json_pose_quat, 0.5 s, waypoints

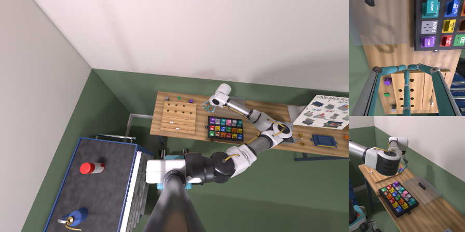R 484 -289 105, 3 14 -99, -76 64 7, 5, tips 0 -9 199, 8 5 199, -8 4 199. Base. Camera 32 -13 1111, 36 0 -93, -1 -100 -1
{"arm": {"position": [0.484, -0.289, 0.105], "rotation": [0.042, -0.419, 0.906, 0.056], "gripper": 0.005, "thumb": [0.000, -0.009, 0.199], "index": [0.008, 0.005, 0.199], "middle": [-0.008, 0.004, 0.199]}, "base": [0.000, 0.000, 0.000]}

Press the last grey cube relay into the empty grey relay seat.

{"arm": {"position": [0.569, -0.098, 0.100], "rotation": [0.049, -0.402, 0.912, 0.062], "middle": [-0.008, 0.005, 0.199]}}
